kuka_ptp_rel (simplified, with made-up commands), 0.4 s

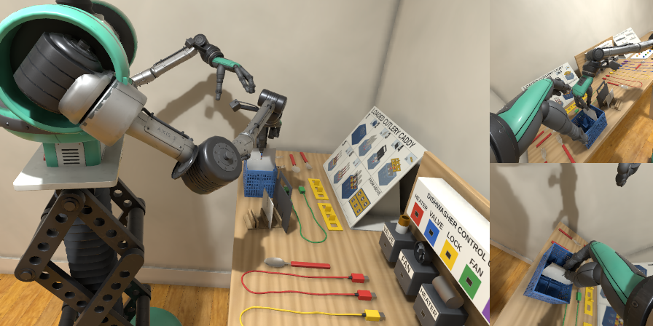R joints 52 3 -56 76 55 -64 -19, 478 159 159, 3 7 -100, 30 95 8, 0, tips 15 41 124, 25 52 126, 7 54 125, -10 43 56, -22 41 51. L joints -3 49 24 117 100 -75 -21, 399 273 307, 7 -49 -87, -73 57 -38, 96, tips 15 12 123, 21 -106 124, 4 -106 125, -13 -107 122, -28 -104 102. Torso joints 387. Base. Camera 152 -796 583, 25 87 -43, 97 -24 7

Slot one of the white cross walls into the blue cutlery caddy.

R: PTP_REL {A1 -2.45, A2 -0.23, A3 -0.99, A4 -2.73, A5 -0.63, A6 3.57, A7 -2.53}
